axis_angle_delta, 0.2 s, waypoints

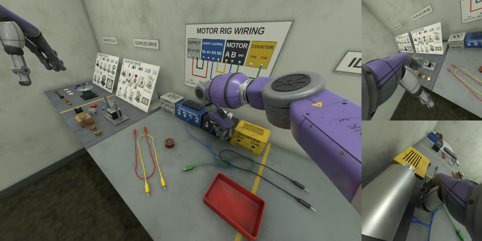R 561 -278 48, 0 0 -100, -81 -58 0, 9, tips 15 34 125, 25 59 126, 6 56 125, -10 43 56. L 543 250 363, 0 0 -100, -100 0 0, 96, tips 15 12 123, 21 -106 124, 4 -106 125, -13 -107 122. Base. Camera 183 -16 443, 79 -15 -59, -18 -98 0

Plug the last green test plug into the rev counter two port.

right position: -0.2 0.2 -0.1; rotation: 0.58 0.71 0.40 0.3; gripper: 0.0; thumb: 0.1 0.6 -0.2; index: -0.1 -0.2 -0.1; middle: 0.0 -0.1 -0.1; ring: 0.0 -0.1 0.2
left position: 0.0 0.0 0.0
base: 0.0 0.0 0.0
